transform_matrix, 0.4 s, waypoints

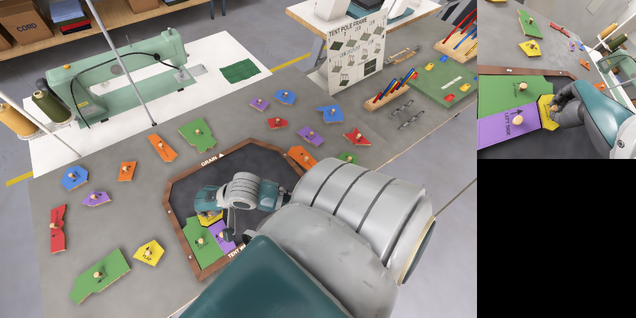R 300 -121 35, 0 0 -100, 82 58 0, 2, tips 14 37 124, 24 58 126, 6 52 124, -10 43 56, -22 42 51. Base. Head -44 59. Camera 99 -51 697, 37 -35 -86, -70 -72 0
matrix: -0.578 0.816 -0.002 0.300 0.816 0.578 -0.005 -0.121 -0.003 -0.004 -1.000 0.035; gripper: 0.002; thumb: 0.014 0.037 0.124; index: 0.024 0.058 0.126; middle: 0.006 0.052 0.124; ring: -0.010 0.043 0.056; little: -0.022 0.042 0.051
base: 0.000 0.000 0.000
head: -0.773 1.034

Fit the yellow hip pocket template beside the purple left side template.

matrix: -0.579 0.816 0.000 0.296 0.816 0.579 -0.004 -0.118 -0.003 -0.003 -1.000 0.028; gripper: 0.000; thumb: 0.018 0.048 0.121; index: 0.022 0.047 0.122; middle: 0.006 0.051 0.124; ring: -0.010 0.043 0.055; little: -0.021 0.041 0.051
